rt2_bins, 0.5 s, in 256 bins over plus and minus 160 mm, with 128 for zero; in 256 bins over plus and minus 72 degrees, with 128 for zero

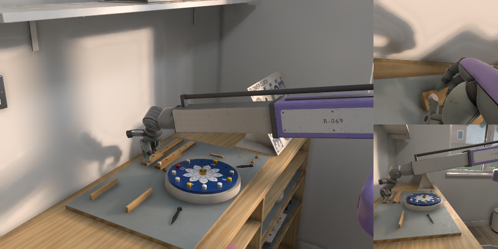R 911 -49 32, 0 0 -100, 76 -66 0, 4, tips 18 31 104, 18 64 104, 6 36 87, -9 31 78, -18 32 70. Base. Camera 69 958 650, 52 -79 -34, -83 -55 1

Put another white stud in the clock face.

0 128 128 121 128 128 128 253 128 131 128 128 126 128 128 128 128 128 128 128 128 128 128 128 128 128
